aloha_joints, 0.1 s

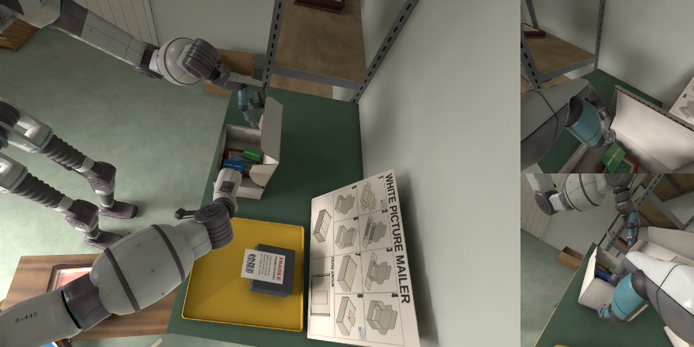R joints 91 46 -86 91 127 -40 -67, 718 -53 901, 6 36 -93, 11 93 36, 20, tips 21 30 153, 22 86 155, 9 54 92. L joints 53 28 -26 118 11 -91 97, 770 158 1018, 46 -47 -76, -64 -76 8, 16, tips 22 -32 153, 23 -83 154, 9 -55 85. Torso joints 481. Base. Camera 776 -448 1692, 3 51 -86, 98 14 12
[0.931, 0.484, -0.452, 2.055, 0.193, -1.594, 1.697, 0.14, 0.022, -0.032, 0.153, 0.023, -0.083, 0.154, 0.009, -0.055, 0.085, 1.589, 0.799, -1.494, 1.592, 2.211, -0.691, -1.167, 0.17, 0.021, 0.030, 0.153, 0.022, 0.086, 0.155, 0.009, 0.054, 0.092, 0.481, 0.000, 0.000, 0.000]

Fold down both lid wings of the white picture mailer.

[0.902, 0.536, -0.456, 2.053, 0.249, -1.426, 1.598, 0.20, 0.021, -0.029, 0.153, 0.022, -0.090, 0.152, 0.009, -0.053, 0.090, 1.576, 0.776, -1.501, 1.552, 2.219, -0.710, -1.176, 0.16, 0.021, 0.030, 0.153, 0.022, 0.086, 0.155, 0.009, 0.054, 0.101, 0.480, 0.000, 0.000, 0.000]
